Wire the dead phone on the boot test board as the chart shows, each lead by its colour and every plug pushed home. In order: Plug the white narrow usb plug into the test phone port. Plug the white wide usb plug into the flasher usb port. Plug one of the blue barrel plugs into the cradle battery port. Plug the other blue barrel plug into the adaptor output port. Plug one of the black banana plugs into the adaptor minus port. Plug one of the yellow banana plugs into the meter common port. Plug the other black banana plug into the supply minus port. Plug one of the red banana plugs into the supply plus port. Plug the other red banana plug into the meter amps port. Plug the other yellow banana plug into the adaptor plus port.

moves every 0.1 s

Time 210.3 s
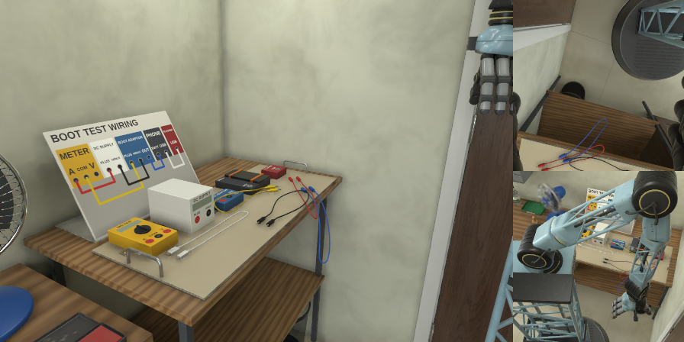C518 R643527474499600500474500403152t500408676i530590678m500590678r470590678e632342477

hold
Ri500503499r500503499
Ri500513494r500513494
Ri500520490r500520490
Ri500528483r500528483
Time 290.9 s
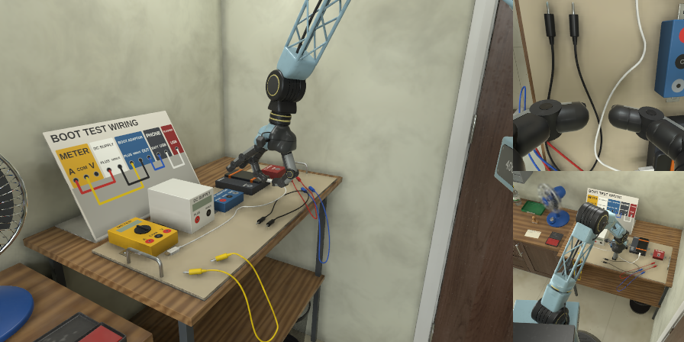C518 R509588492485599500419488557017t500479657i530625657m500519660r470624657e565426440

R490499477500528499500
R490499477500528498500
R489500477500528498500
R489500477500528498500
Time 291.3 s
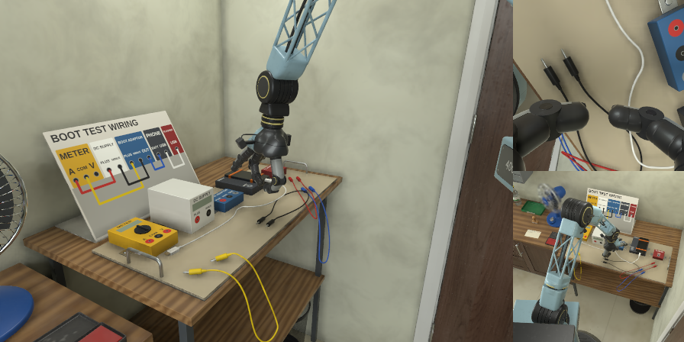C518 R504588481489599506455490589017t500479657i530625657m500519660r470624657e554424425

R489500477500529498500
R489500477500529499500
R489500477499528499500
R490500478499528499500
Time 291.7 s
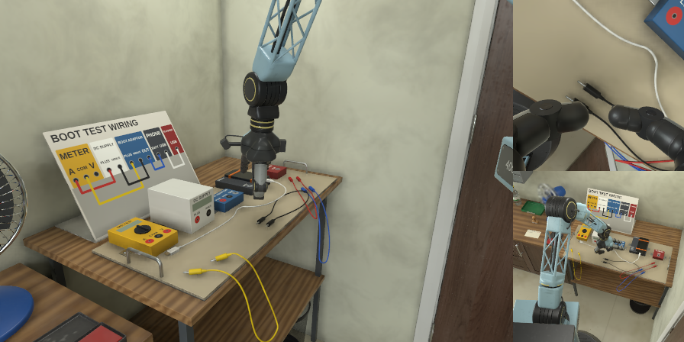C518 R499588471494599508497492600017t500479657i530625657m500519660r470624657e544426408

R490500478499528499500
R489499477499528499500
R490500478499528499500
R489500478499528499500
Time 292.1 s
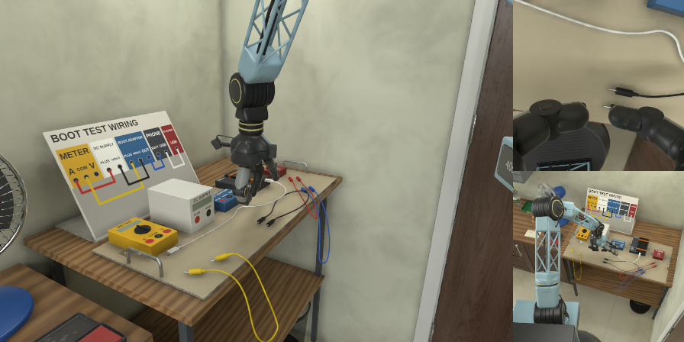C518 R495588461499600508540494592017t500479657i530625657m500519660r470624657e537430393

R488500478499528499500e485513465
R488501479499528500500e486514468
R485501481499528500500
R483502483498528500500
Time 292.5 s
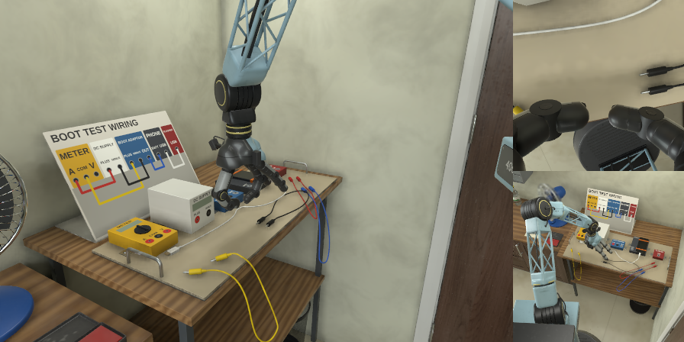C518 R490588453502600506571495570017t500479657i530625657m500519660r470624657e530435379

R480503484498528500500
R479505486499528500500
R476507489499528501500
R474510493499527501500
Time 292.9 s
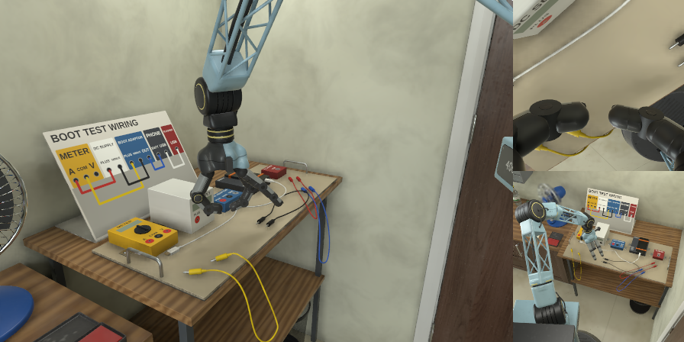C518 R480591445503600502596496528017t500479657i530625657m500519660r470624657e525444371

R474514500499524501500
R474517503499521502500
R476518506500518502500
R478518507500515501500
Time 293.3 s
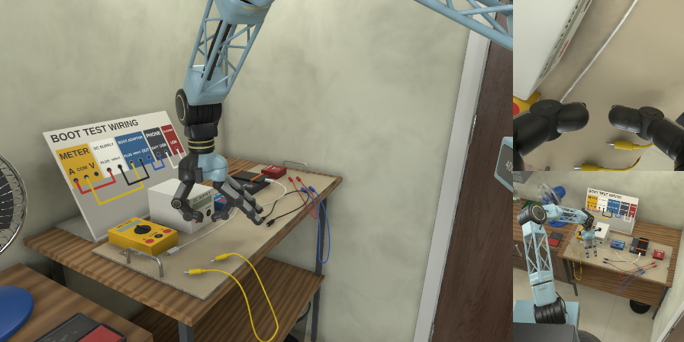C518 R469598446503600500600497495017t500479657i530625657m500519660r470624657e519456370

R482517506500511501500
R486515505500507501500
R493508502500503501500
R498502500500501501500
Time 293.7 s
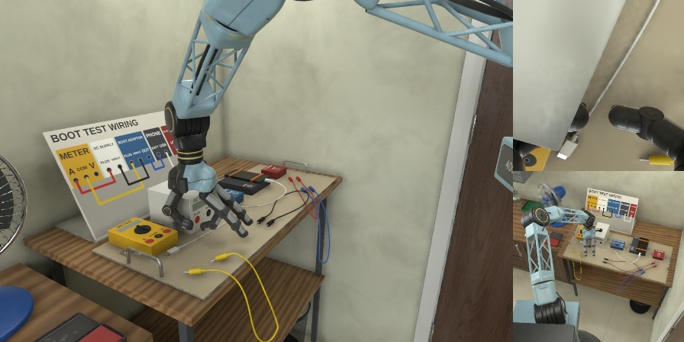C518 R463604448503600499598497483017t500479657i530625657m500519660r470624657e515465372

R500499500
hold
hold
R501502500
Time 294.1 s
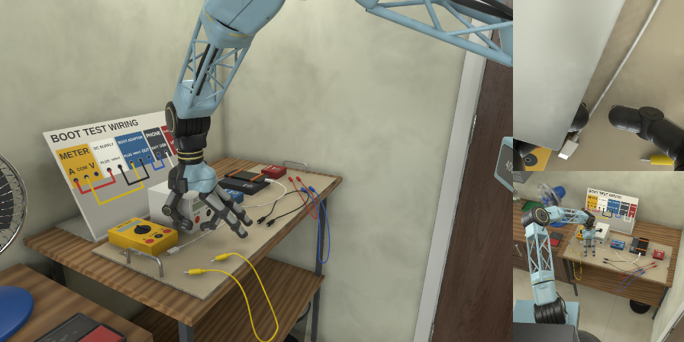C518 R463604448502600499598498482017t500479657i530625657m500519660r470624657e515464372

R503504500
R503505500
R502504499
R502504499
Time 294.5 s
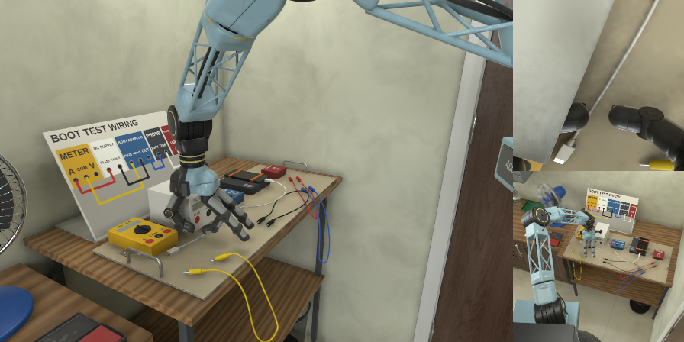C518 R464606448502600499598498482017t500479657i530625657m500519660r470624657e515465373

R501505500
R500506501
R500506500
R500505500
